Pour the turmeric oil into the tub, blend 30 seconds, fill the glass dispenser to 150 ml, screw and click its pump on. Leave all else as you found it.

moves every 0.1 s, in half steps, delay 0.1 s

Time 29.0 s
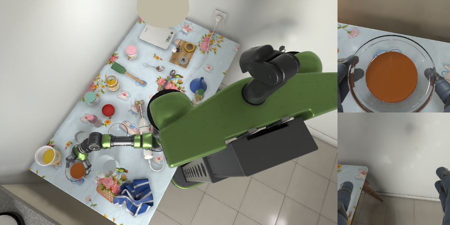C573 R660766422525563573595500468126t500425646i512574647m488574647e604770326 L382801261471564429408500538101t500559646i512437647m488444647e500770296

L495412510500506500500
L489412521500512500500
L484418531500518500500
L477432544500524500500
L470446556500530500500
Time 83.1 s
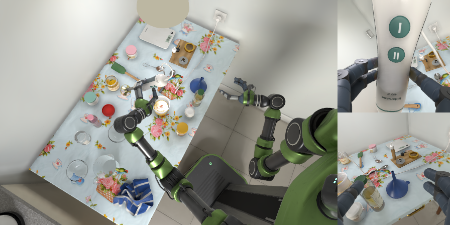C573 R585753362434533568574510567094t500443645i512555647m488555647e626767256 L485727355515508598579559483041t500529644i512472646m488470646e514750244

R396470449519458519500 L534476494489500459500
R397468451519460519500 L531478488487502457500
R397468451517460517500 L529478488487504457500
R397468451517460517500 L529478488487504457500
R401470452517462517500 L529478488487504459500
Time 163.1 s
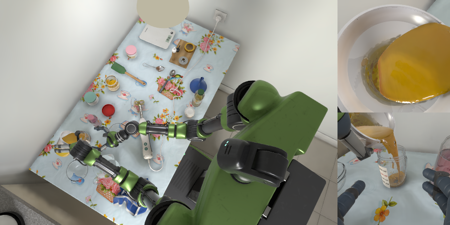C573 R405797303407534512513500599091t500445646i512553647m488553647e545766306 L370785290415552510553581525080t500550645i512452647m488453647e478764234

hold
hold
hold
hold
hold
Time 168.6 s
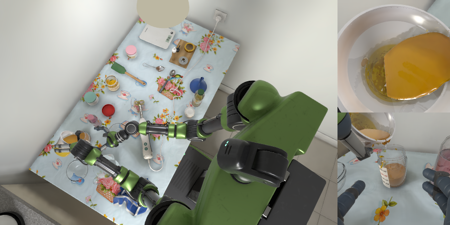C573 R405797303407534512513500599091t500445646i512553647m488553647e545766306 L370784290415551509552582524080t500550645i512452647m488453647e478764234

hold
hold
hold
hold
hold
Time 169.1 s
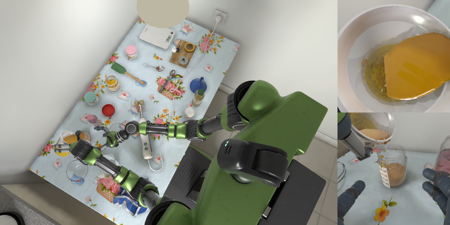C573 R405797303407534512513500599091t500445646i512553647m488553647e545766306 L370784290415551509552582524080t500550645i512452647m488453647e478764234

hold
hold
hold
hold
hold
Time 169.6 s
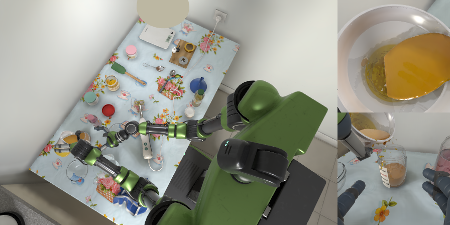C573 R405797303407534512513500599091t500445646i512553647m488553647e545766306 L370784290415551509552582524080t500550645i512452647m488453647e478764234

hold
hold
hold
hold
hold
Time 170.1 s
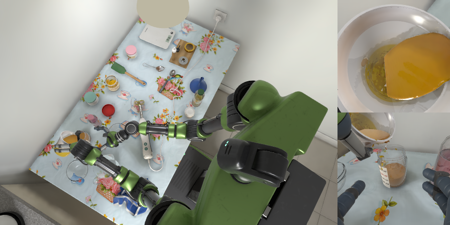C573 R405797303407534512513500599091t500445646i512553647m488553647e545766306 L370784290415551509552582524080t500550645i512452647m488453647e478764234

hold
hold
hold
L504496500498500502500
L504496502496500504500
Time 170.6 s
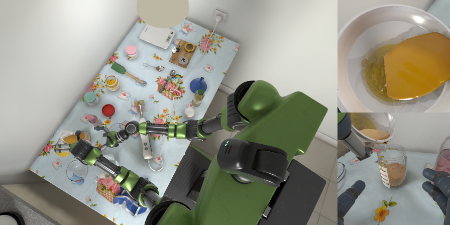C573 R405797303407534512513500599091t500445646i512553647m488553647e545766306 L370784290415551509552582523080t500550645i512452647m488453647e479764234

L504494502496500506500
L504494504494500506500
L506492502494500506500
L506494504494500504500
L506494502496500504500
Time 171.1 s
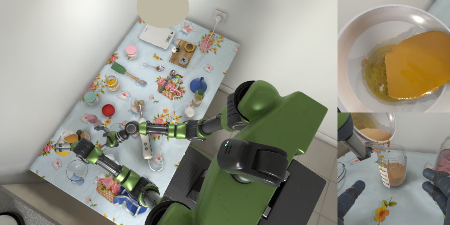C573 R405797303407534512513500599091t500445646i512553647m488553647e545766306 L371784290413548507548585520080t500550645i512452647m488453647e480764234

hold
hold
hold
hold
hold
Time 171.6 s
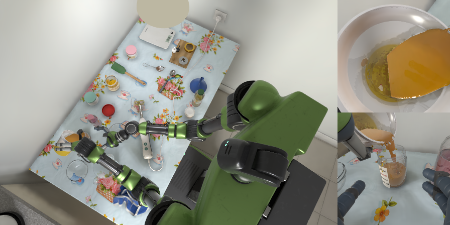C573 R405797303407534512513500599091t500445646i512553647m488553647e545766306 L371783290412547507547586519080t500550645i512452647m488453647e480765234

hold
hold
hold
hold
hold
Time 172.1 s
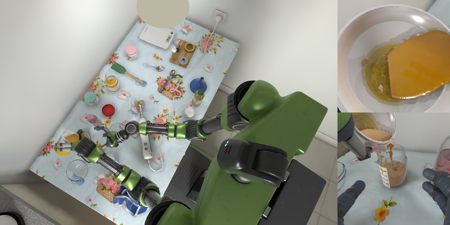C573 R405797303407534512513500599091t500445646i512553647m488553647e545766306 L371783290412547507547586519080t500550645i512452647m488453647e480765234

hold
hold
hold
hold
hold
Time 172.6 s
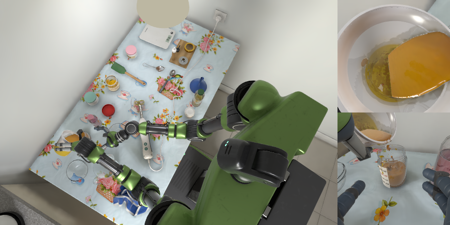C573 R405797303407534512513500599091t500445646i512553647m488553647e545766306 L371783290412547507547586519080t500550645i512452647m488453647e480765234

hold
hold
hold
hold
hold
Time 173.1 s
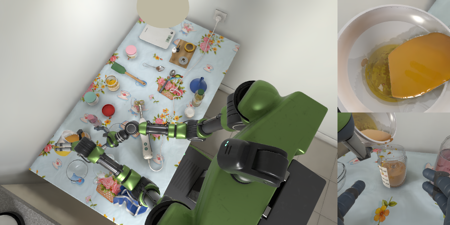C573 R405797303407534512513500599091t500445646i512553647m488553647e545766306 L371783290412547507547586519080t500550645i512452647m488453647e480765234

hold
hold
hold
hold
hold
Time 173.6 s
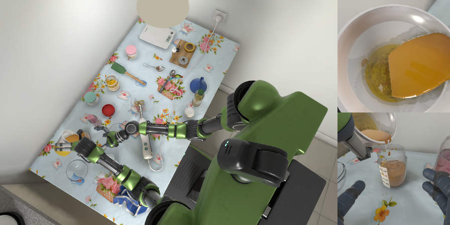C573 R405797303407534512513500599091t500445646i512553647m488553647e545766306 L371783290412547507547586519080t500550645i512452647m488453647e480765234

hold
hold
hold
hold
hold
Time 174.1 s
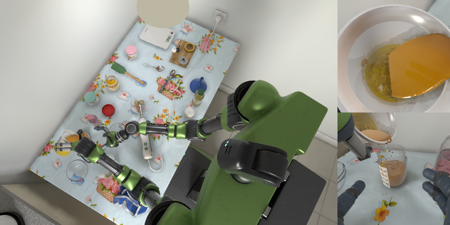C573 R405797303407534512513500599091t500445646i512553647m488553647e545766306 L371783290412547507547586519080t500550645i512452647m488453647e480765234

hold
hold
hold
hold
hold
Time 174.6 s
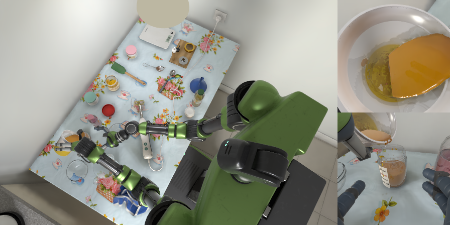C573 R405797303407534512513500599091t500445646i512553647m488553647e545766306 L371783290412547507547586519080t500550645i512452647m488453647e480765234

hold
hold
hold
hold
hold
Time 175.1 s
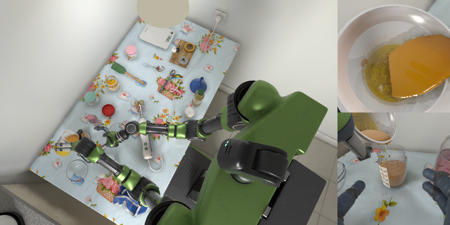C573 R405797303407534512513500599091t500445646i512553647m488553647e545766306 L371783290412547507547586519080t500550645i512452647m488453647e480765234

hold
L502498500
L502498500504500496500
L502502500509500491500
L500504498515500487500
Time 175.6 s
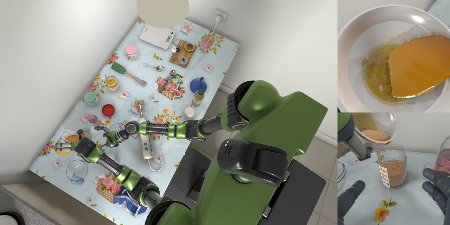C573 R405797303407534512513500599091t500445646i512553647m488553647e545766306 L371784290413548507549585520080t500550645i512452647m488453647e479764234

L500506498519500481500
L500508496522500476500
L500510496524500474500
L498510496526500474500
L498508494526500474500
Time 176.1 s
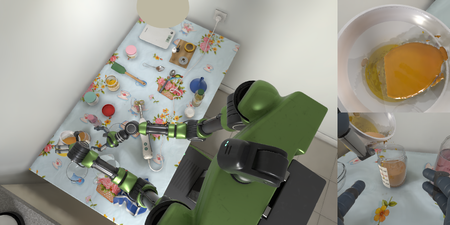C573 R405797303407534512513500599091t500445646i512553647m488553647e545766306 L371786290421560516561572533080t500550645i512452647m488453647e475763233

L495506492526500474500
L495504490526500474500
L493502490526500474500
L493500490526500474500
L493500490526500474500
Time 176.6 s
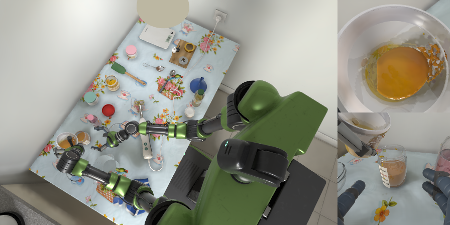C573 R405797303407534512513500599091t500445646i512553647m488553647e545766306 L369788288434570529574550546080t500550645i512452647m488453647e470762231

L493498490526500476500
L493500490526500476500
L495502492526500474500
L496502494526500474500
L496504494526500474500
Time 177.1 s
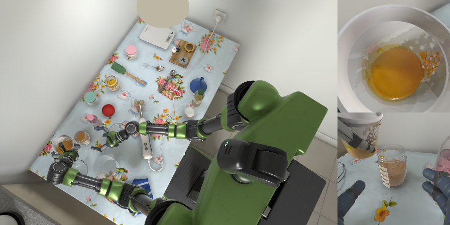C573 R405797303407534512513500599091t500445646i512553647m488553647e545766306 L368789287449574544581524554080t500550645i512452647m488453647e463759228

L498504494526500474500
L498502494524500476500
L498502494523500478500
L500500496517500485500
L502500498511500489500
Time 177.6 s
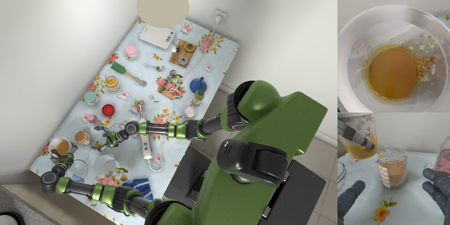C573 R405797303407534512513500599091t500445646i512553647m488553647e545766306 L367791286463572558583498556080t500550645i512452647m488453647e457756226

L502500500
L502498500
hold
hold
hold
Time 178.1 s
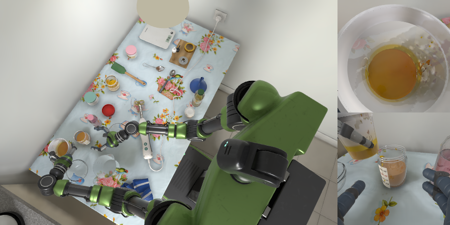C573 R405797303407534513513500599091t500445646i512553647m488553647e545766306 L367791286465571561583493556080t500550645i512452647m488453647e457756225

hold
hold
hold
hold
hold
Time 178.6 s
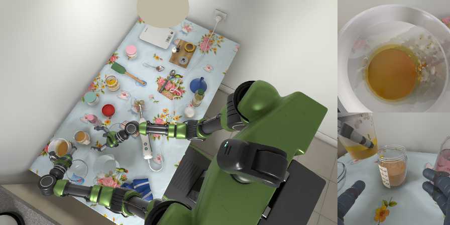C573 R405797303407534513513500599091t500445646i512553647m488553647e545766306 L367791286465571561583493556080t500550645i512452647m488453647e457756225

hold
hold
hold
hold
L498494500500496500500
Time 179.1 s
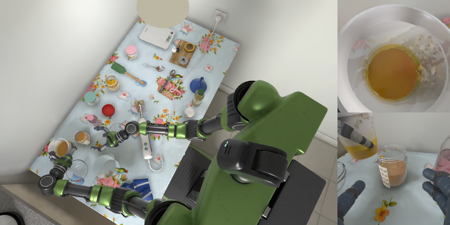C573 R405797303407534512513500599091t500445646i512553647m488553647e545766306 L367791286465571561583493556080t500550645i512452647m488453647e457756225

L494492498500492500500
L484490495500486500500
L475486492500480500500
L463482488500472502500
R500498500 L453478485500466502500
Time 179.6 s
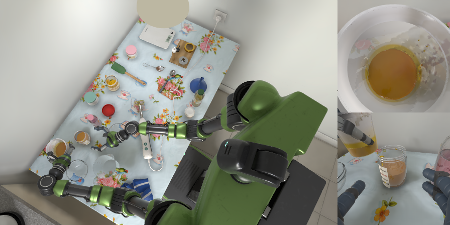C573 R405797303407534513513500599091t500445646i512553647m488553647e545766306 L363790285460571557577493563080t500550645i512452647m488453647e457756225

R492500499500502500500 L445476484500460502500
R480502497500508500500 L441472484500456500500
R462508497500514500500 L443480484500458500500
R446516498500520500500 L447490485500460500500
R438520500500520500500 L457510487500466502500
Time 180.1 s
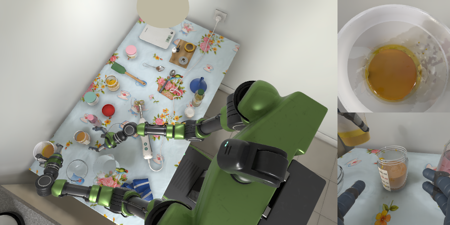C573 R400798303408534518519500598091t500445646i512553647m488553647e538764305 L350785281444571542554493584080t500550645i512452647m488453647e456755226

R438522504500518500500 L465526490500474502500
R447520510500512500500 L478546493500482502500
R459518511500508500500 L488560497500488500500
R473512510 L496568498
R482508507 L502566500
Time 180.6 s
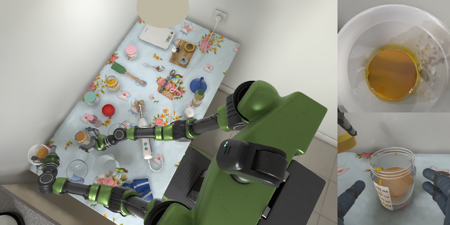C573 R387804304410534527529500596091t500445646i512553647m488553647e524757304 L342795279438571532539493592080t500550645i512452647m488453647e455755227

L504556500
L504544500500500502500
L502530500
L504518500
L504508500
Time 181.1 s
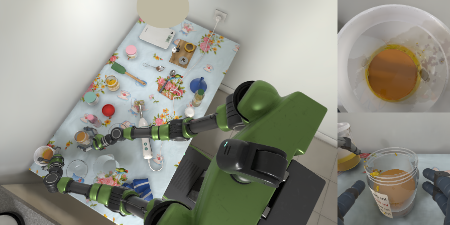C573 R385805305410534528529500596091t500445646i512553647m488553647e522755305 L342807279437571532539493592080t500550645i512452647m488453647e454754227

hold
L502500500
hold
L502500500
hold
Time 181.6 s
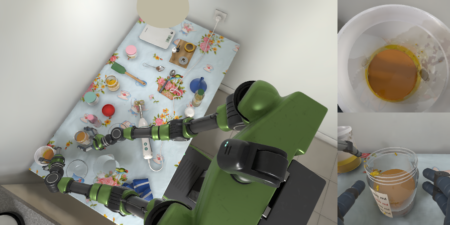C573 R385805305410534528529500596091t500445646i512553647m488553647e522755305 L342807279437571532539494592080t500550645i512452647m488453647e454754227

hold
Rt500505500i500496500m500496500 Lt500489500i500509500m500509500
Lt500501500i500500501m500500501
Rt500505500i500495500m500495500 Lt500501500i500498500m500499500
Rt500505500i500495500m500495500 Lt500502500i500497500m500497500
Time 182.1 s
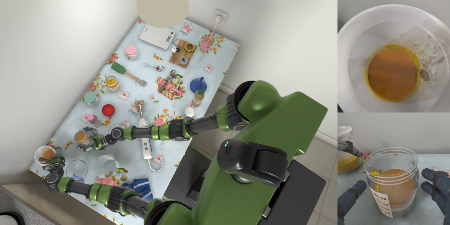C573 R385805305410534528529500596084t500449645i512550647m488550647e522755305 L342807279437571532539494592084t500552645i512451647m488452647e454754227

Rt500505500i500495500m500495500 Lt500502500i500497500m500497500
Rt500505500i500495500m500495500 Lt500506500i500493500m500492500
Rt500505500i500495500m500495500 Lt500507501i500493500m500492500
Rt500505500i500495500m500495500 Lt500504501
Rt500505500i500495500m500495500 Lt500501500
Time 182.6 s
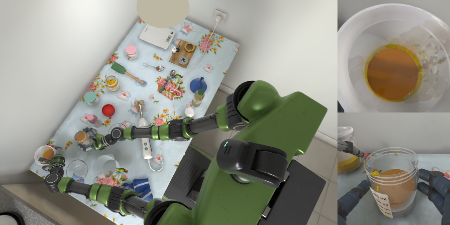C573 R385805305410534528529500596069t500457646i512543647m488543647e522755305 L342807279437571532539493592100t500560646i512443647m488443647e454754227

Rt500499500i500500499m500495500
Rt500504500i500497500m500497500
Rt500513498i500491499m500492499
Rt500521496i500485498m500486498
Rt500521496i500484498m500484498
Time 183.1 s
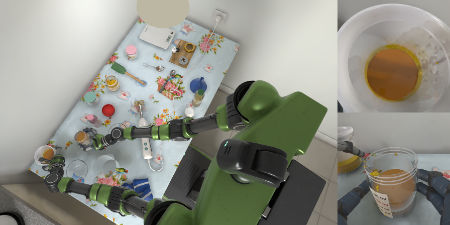C573 R385805305410534528529500596065t500459645i512542646m488541647e522755305 L342807279437571532539493592100t500559645i512442647m488442647e454754227

R502496500t500521496i500482498m500482497
R502492500
R504484500 L506496498
R504470500 L512494495
R506452500 L523486490500500502500
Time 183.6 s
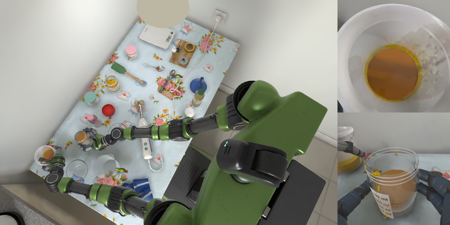C573 R385803305410535528529500596065t500460645i512542646m488541647e523756305 L343807278437571532539493592100t500559645i512442647m488442647e455754227

R508434497 L537478484502500506500
R514418499 L551466477503500508500
R522408501 L562452472503500508500
R534402506500502502500 L566434470500500506500
R549404511500504502500 L568420471500500504500
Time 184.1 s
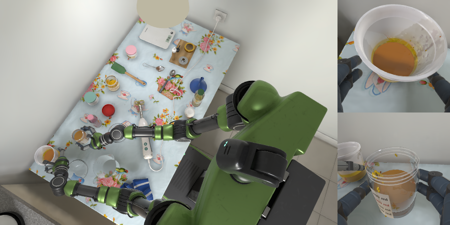C573 R388788305410535528529500596065t500460645i512542646m488541647e530760304 L352801274434568533539494592100t500559645i512442647m488442647e469762223

R563410516 L569410481
R576416521500504500500 L570406495498500498500
R586426526500506500500 L573406515498500494500
R594434532 L576406531495500492500
R597444540500506502500 L579410545495500490500
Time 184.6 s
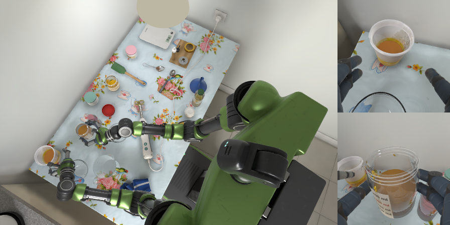C573 R405769310411535531533500595065t500460645i512542646m488541647e545766305 L369779273435569532539495592100t500559645i512442647m488442647e479766222

R597452548500506502500 L582414551493500490500
R596462556500506502500 L584426559493500490500
R594472564 L588442564493500490500
R595482570500504502500 L591460570493500490500
R593488576500506500500 L595476576495500490500
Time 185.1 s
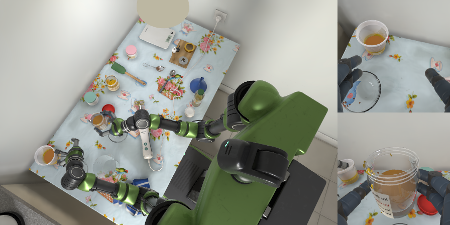C573 R424761321412534534536500593065t500460645i512542646m488541647e562770306 L386765285440575528538496592100t500559645i512442647m488442647e482767226

R594492580500506500500 L596488582495500490500
R592492580500506500500 L598494584495500490500
R594494580500506502500 L598498586493500490500
R591494578 L600498584493500490500
R592494580500506500500 L598498584493500488500
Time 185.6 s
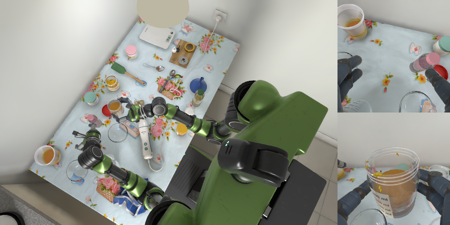C573 R447760341414534537540500592065t500460645i512542646m488541647e576770302 L409763305446581523538498593100t500559645i512442647m488442647e487767231

R592494580500506500500 L598498584495500488500
R592492580502506500500 L598498584495502488500
R592494580502506500500 L598498584495502490500
R589494576 L594496580495500490500
R583494571500506500500 L585498573495500490500
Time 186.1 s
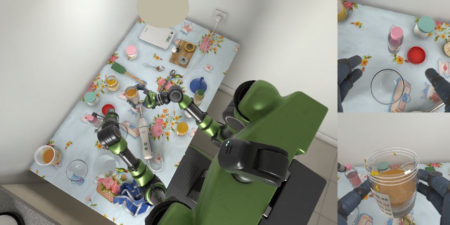C573 R467759359415534540543500590065t500460645i512542646m488541647e580770296 L431763324453586519538500593100t500559645i512442647m488442647e490766240

R572494563 L568496558495500492500
R560494552500504500500 L549498539
R545496539500504500500 L530498522
R532496526 L514500507500500498500
R519496515
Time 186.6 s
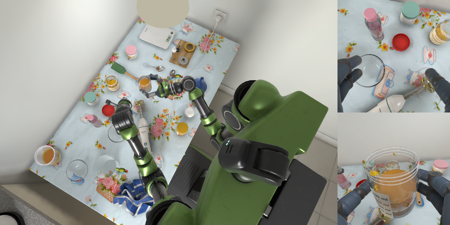C573 R480758371416534542545500589065t500460645i512542646m488541647e578770295 L441763334456588517537500593100t500559645i512442647m488442647e491764245

hold
L500498498
R502498498
hold
hold
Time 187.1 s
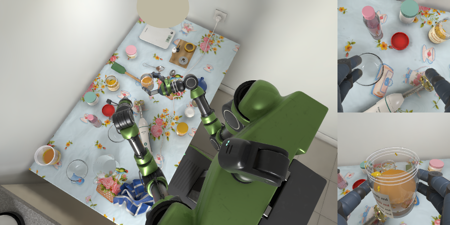C573 R481758372416534543546500589065t500460645i512542646m488541647e578770295 L441763334457588517537500593100t500559645i512442647m488442647e491764245

hold
hold
R500498494 L500500496
hold
hold
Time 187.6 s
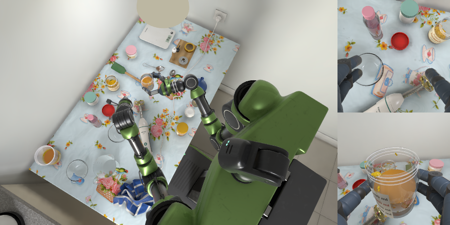C573 R481758372416534543546500589065t500460645i512542646m488541647e578770295 L441763334457588517537500593100t500559645i512442647m488442647e491764245

R500496498 L500498496
hold
hold
hold
B502497493
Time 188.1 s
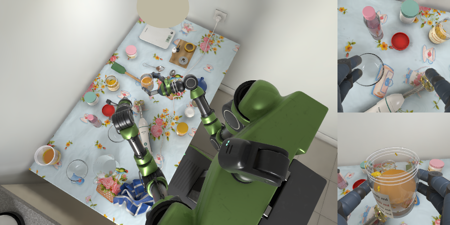C573 R480758372416535543546500589065t500460645i512542646m488541647e578770295 L441763333457588517537500593100t500559645i512442647m488442647e491764245

B506491482
B511483468
B515477457
L505500508 B518472446
B520467437
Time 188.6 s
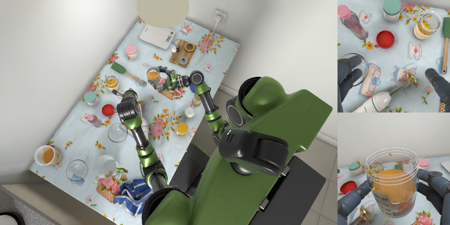C573 R494758388422535552555500583065t500459645i512542646m488541647e585770303 L451763354459588522547500588100t500559645i512442647m488442647e492764265

B522463431
B523461427
B524461424
B524461424
B523462427
